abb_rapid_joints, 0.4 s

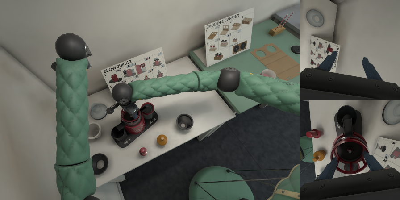R joints 66 -2 -71 71 -120 99 -33, 801 266 220, 0 0 -100, 98 18 0, 76. L joints 71 40 -50 85 -127 79 -67, 1026 316 489, 63 -8 -77, 76 -15 64, 74. Torso joints 797. Base. Camera 454 347 972, 40 -25 -88, -61 -79 -5
T_ROB_R: MoveAbsJ [65.7,-2.4,-71.2,71.5,-120.1,98.6,-33.2], vmax, fine, tool0;
T_ROB_R: g_MoveTo 75.7;
T_ROB_L: MoveAbsJ [70.6,40.0,-50.3,85.2,-127.1,78.5,-66.7], vmax, fine, tool0;
T_ROB_L: g_MoveTo 74.2;
Set_torso [796.8];
Set_base [0.0,0.0,0.0];

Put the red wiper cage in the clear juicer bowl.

T_ROB_R: MoveAbsJ [64.8,-2.4,-72.2,70.5,-120.6,97.1,-33.6], vmax, fine, tool0;
T_ROB_R: g_MoveTo 81.3;
